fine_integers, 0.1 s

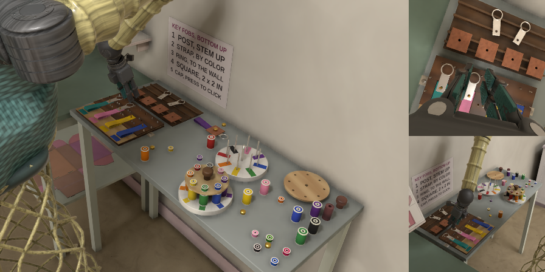R 661 168 68, 34 -5 -94, -12 -99 1, 28. Base. Camera -363 -900 905, 68 46 -57, 60 -79 7
66095,16839,6812,30610,-1896,5367,2751,0,0,0

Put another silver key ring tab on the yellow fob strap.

70537,15921,8393,30757,-964,5393,2750,-1,0,-1
